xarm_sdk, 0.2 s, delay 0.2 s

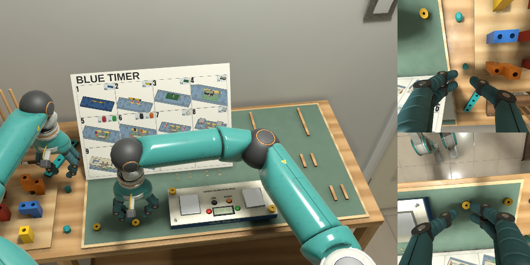R 448 109 62, 0 2 -100, 21 98 2, 21, tips 0 -19 146, 12 19 147, -12 18 146. L 618 269 96, 0 -1 -100, 30 95 -1, 21, tips 0 20 146, 12 -19 147, -12 -18 147. Base. Camera -123 135 985, 63 -21 -74, -31 -95 1
right.set_servo_cartesian([448.5, 109.2, 62.3, 178.7, -0.3, 168.2])
right.set_gripper_position(142)
right.move_thumb(0.0, -19.5, 145.8)
right.move_index(11.5, 18.9, 146.6)
right.move_middle(-11.5, 18.4, 146.4)
left.set_servo_cartesian([617.6, 269.3, 95.6, -179.7, 0.0, 162.7])
left.set_gripper_position(141)
left.move_thumb(0.0, 19.5, 145.6)
left.move_index(11.5, -18.6, 146.9)
left.move_middle(-11.5, -18.4, 146.7)
base.move(0.0, 0.0, 0.0)

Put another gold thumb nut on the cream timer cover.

right.set_servo_cartesian([449.9, 113.1, 53.4, 178.3, -0.1, 170.0])
right.set_gripper_position(143)
right.move_thumb(0.0, -18.8, 145.5)
right.move_index(11.5, 19.0, 146.6)
right.move_middle(-11.5, 18.7, 146.5)
left.set_servo_cartesian([617.8, 268.4, 95.7, -179.8, 0.0, 162.6])
left.set_gripper_position(140)
left.move_thumb(0.0, 19.5, 145.7)
left.move_index(11.5, -18.5, 147.0)
left.move_middle(-11.5, -18.7, 146.8)
base.move(0.0, -0.1, 0.0)
